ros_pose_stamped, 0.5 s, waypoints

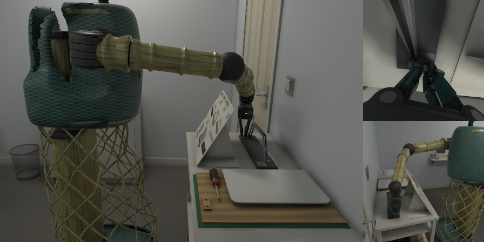R 702 310 29, 0 -1 -100, -100 5 0, 10. Base. Camera 514 -1235 568, -10 95 -30, 99 11 1
pose: {position: {x: 0.7019, y: 0.3098, z: 0.0295}, orientation: {x: 0.689, y: -0.724, z: 0.002, w: 0.002}}
gripper: {position: 0.0095}
base: {forward: 0.0000, left: 0.0000, turn_left: 0.000}

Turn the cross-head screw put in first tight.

pose: {position: {x: 0.6882, y: 0.3063, z: 0.0295}, orientation: {x: 0.921, y: -0.391, z: -0.001, w: 0.003}}
gripper: {position: 0.0245}
base: {forward: 0.0002, left: 0.0000, turn_left: 0.001}
